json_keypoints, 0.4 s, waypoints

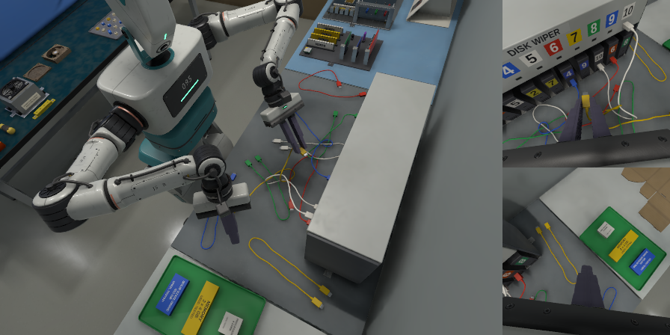R 475 -329 212, 21 -27 -94, -80 -60 0, 0. L 506 38 161, 53 -25 -81, -42 -91 0, 16. Base. Camera 712 -481 968, -33 41 -85, 88 46 -13
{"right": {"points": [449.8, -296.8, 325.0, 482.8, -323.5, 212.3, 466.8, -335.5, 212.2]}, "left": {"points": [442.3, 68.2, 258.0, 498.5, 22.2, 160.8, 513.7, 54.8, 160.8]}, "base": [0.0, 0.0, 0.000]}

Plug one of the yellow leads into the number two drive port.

{"right": {"points": [450.1, -296.7, 325.3, 483.1, -323.3, 212.6, 466.9, -335.4, 212.5]}, "left": {"points": [487.8, 139.1, 190.7, 557.7, 126.0, 93.5, 558.7, 146.1, 93.6]}}
